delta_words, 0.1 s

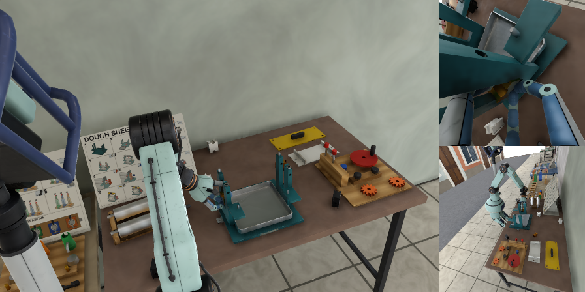R -72 877 924, 60 77 20, -73 63 -25, 20, tips 0 -31 149, 7 9 141, -8 8 140. Base. Camera 978, -5 57 82, 100 10 0

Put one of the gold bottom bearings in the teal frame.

R left 1 down 14 near 1 tipaway 1 tipright 2 close 15t500520492i498494498m502495499 B500500500
